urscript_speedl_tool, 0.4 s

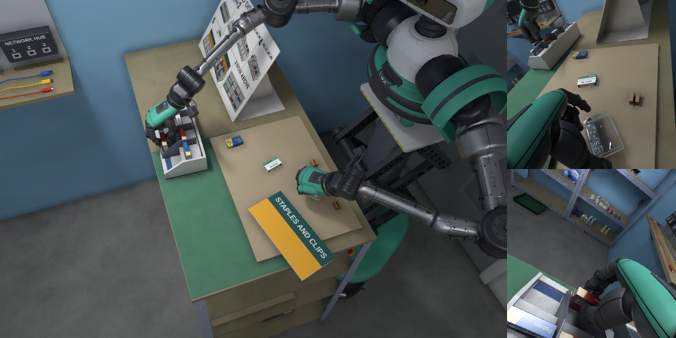R -247 992 788, -1 99 -10, -96 -4 -28, 9, tips 15 34 124, 24 57 126, 6 58 125, -10 43 56, -22 42 51. L 201 1019 652, 13 96 24, 86 1 -50, 56, tips 15 2 124, 15 -95 126, 6 -44 74, -10 -41 67, -21 -39 60. Base. Camera 1926, 2 82 57, 100 -3 0

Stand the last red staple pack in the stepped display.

speedl(in_tool([-0.005, -0.002, 0.056, 0.00, 0.00, 0.00]), a=5) # right
rq_move(255) # right
set_thumb([0.000, 0.000, 0.000]) # right
set_index([0.000, 0.000, 0.000]) # right
set_middle([0.000, 0.000, 0.000]) # right
set_ring([0.000, 0.000, 0.000]) # right
set_little([0.000, 0.000, 0.000]) # right
speedl(in_tool([-0.008, 0.001, 0.027, 0.00, 0.00, 0.00]), a=5) # left
rq_move(105) # left
set_thumb([0.000, 0.000, 0.000]) # left
set_index([0.000, 0.000, 0.000]) # left
set_middle([0.000, 0.000, 0.000]) # left
set_ring([0.000, 0.000, 0.000]) # left
set_little([0.000, 0.000, 0.000]) # left
set_base([0.000, 0.000, 0.000])
